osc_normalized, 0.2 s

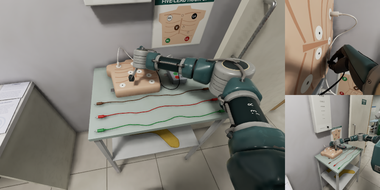R 755 -151 70, 43 -64 -64, 84 54 3, 0, tips 13 37 124, 16 57 125, 6 45 63, -10 43 56, -22 42 51. Base. Head -10 50. Camera 128 -15 529, 63 -11 -77, -17 -99 0

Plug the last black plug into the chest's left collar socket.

[0.005, -0.002, -0.021, -0.003, 0.011, -0.179, 1.00, 0.000, 0.000, 0.000, -0.005, 0.004, 0.010, 0.000, 0.000, 0.000, 0.000, 0.000, 0.000, 0.000, 0.000, 0.000, 0.000, 0.000, 0.000, 0.000, 0.000]
